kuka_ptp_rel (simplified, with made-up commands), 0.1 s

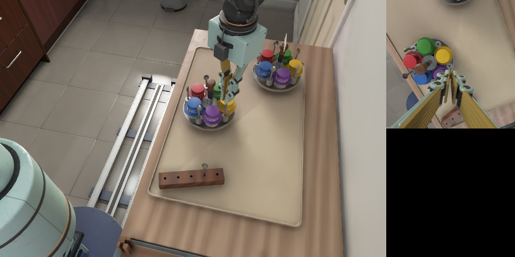R joints 53 33 113 -1 34 -18, 442 -548 999, -2 0 -100, -55 -83 1, 4. Torso joints 156. Camera -180 -590 1684, 57 13 -81, 23 -97 0

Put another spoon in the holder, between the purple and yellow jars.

PTP_REL {A1 -0.15, A2 0.17, A3 -0.23, A4 -0.50, A5 0.26, A6 0.88}
GRIP(0.0)
